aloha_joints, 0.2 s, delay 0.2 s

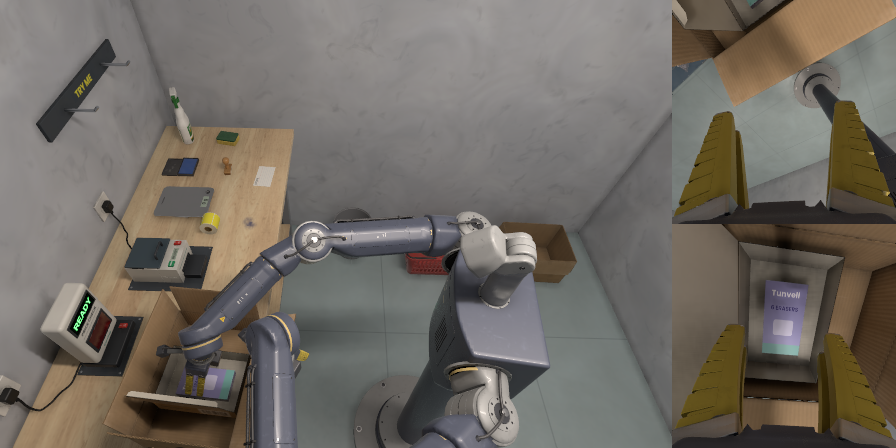R joints 100 -14 -117 48 -97 81 34, 727 162 136, 24 1 -97, 5 -100 0, 91. L joints 114 44 -94 120 -106 113 -162, 469 200 295, 0 0 -100, -35 -94 0, 110. Camera 314 489 1254, 8 -63 -77, -99 -15 1
[1.981, 0.775, -1.646, 2.090, -1.854, 1.966, -2.826, 1.00, 1.752, -0.242, -2.037, 0.842, -1.702, 1.407, 0.599, 0.83]

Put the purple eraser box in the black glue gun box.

[1.982, 0.774, -1.646, 2.090, -1.854, 1.967, -2.826, 1.00, 1.892, -0.248, -2.004, 0.787, -1.640, 1.558, 0.462, 0.83]
